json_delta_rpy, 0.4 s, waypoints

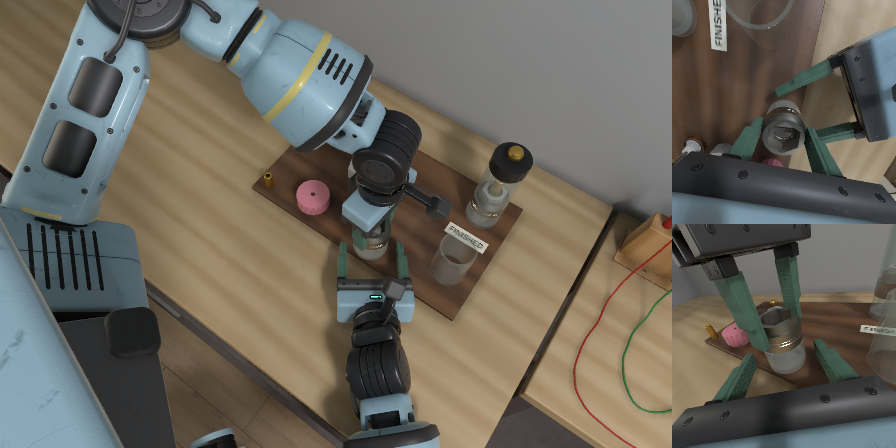R 478 276 41, 32 91 -27, 94 -33 0, 80. L 488 298 77, -1 0 -100, -87 -50 1, 57. Base. Camera 310 -16 774, 16 43 -89, 94 -33 1

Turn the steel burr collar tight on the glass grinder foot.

{"right": {"position": {"x": 7.6, "y": 19.9, "z": -3.6}, "rotation": {"roll": 0.0, "pitch": 0.0, "yaw": -0.1}}, "left": {"position": {"x": -0.1, "y": 0.0, "z": 0.9}, "rotation": {"roll": -0.1, "pitch": 0.1, "yaw": -0.1}, "grip": 0.42}}
